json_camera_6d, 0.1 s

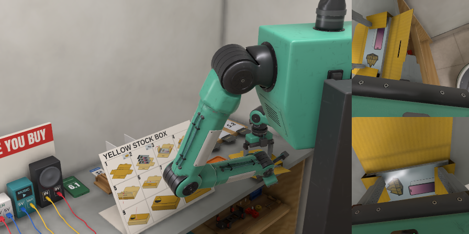R 366 183 1831, 3 92 40, 93 -17 32, 109. L 389 252 1695, 34 39 85, 30 82 -49, 0. Base. Camera 926, -1 -92 -40
{"right": {"position": [0.366, 0.183, 1.831], "rotation": [-0.361, -0.363, 0.859, 0.932, -0.171, 0.319], "gripper": 0.109}, "left": {"position": [0.389, 0.252, 1.695], "rotation": [0.892, -0.422, -0.165, 0.296, 0.819, -0.492], "gripper": 0.000}, "base": [0.000, 0.000, 0.000]}

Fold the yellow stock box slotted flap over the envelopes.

{"right": {"position": [0.366, 0.187, 1.831], "rotation": [-0.367, -0.357, 0.859, 0.930, -0.170, 0.327], "gripper": 0.110}, "left": {"position": [0.373, 0.238, 1.692], "rotation": [0.890, -0.428, -0.159, 0.299, 0.808, -0.507], "gripper": 0.000}, "base": [0.000, 0.000, 0.000]}
